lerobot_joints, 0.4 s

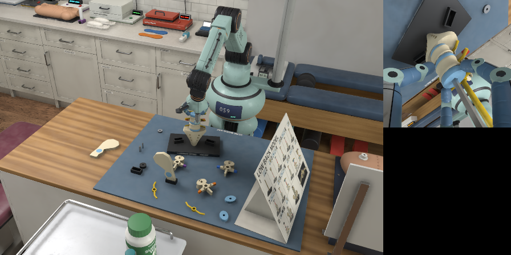R joints 2 38 78 -10 84 157, 491 -60 198, -40 -16 -90, -82 -38 43, 46, tips 0 -29 145, 29 15 146, -29 15 146. Torso joints 321. Base. Camera 1755 341 1054, -78 -26 -57, -33 94 3
{"j1.pos": 1.9, "j2.pos": 38.0, "j3.pos": 77.5, "j4.pos": -10.0, "j5.pos": 84.3, "j6.pos": 156.6, "grip.pos": 33, "thumb_x.pos": 0.0, "thumb_y.pos": -29.0, "thumb_z.pos": 145.5, "index_x.pos": 28.9, "index_y.pos": 14.5, "index_z.pos": 145.9, "middle_x.pos": -28.5, "middle_y.pos": 14.7, "middle_z.pos": 146.0, "t1.pos": 320.9, "forward.pos": 0.0, "left.pos": 0.0, "turn_left.pos": 0.0}

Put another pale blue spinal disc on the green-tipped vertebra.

{"j1.pos": 1.7, "j2.pos": 37.6, "j3.pos": 78.3, "j4.pos": -10.4, "j5.pos": 83.3, "j6.pos": 156.6, "grip.pos": 38, "thumb_x.pos": 0.0, "thumb_y.pos": -36.2, "thumb_z.pos": 146.5, "index_x.pos": 31.8, "index_y.pos": 18.7, "index_z.pos": 145.9, "middle_x.pos": -31.7, "middle_y.pos": 17.8, "middle_z.pos": 146.0, "t1.pos": 321.0, "forward.pos": 0.0, "left.pos": 0.1, "turn_left.pos": 0.0}
